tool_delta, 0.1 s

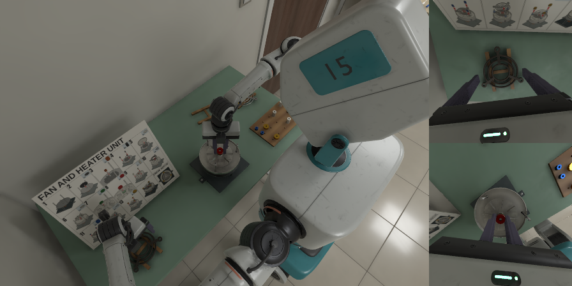R 20 859 489, 0 100 0, 100 0 1, 25. L -272 938 142, 0 100 0, 58 0 82, 125. Camera 1809, 0 85 52, 100 0 0

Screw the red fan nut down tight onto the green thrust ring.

R500500500500500554475 L500500500
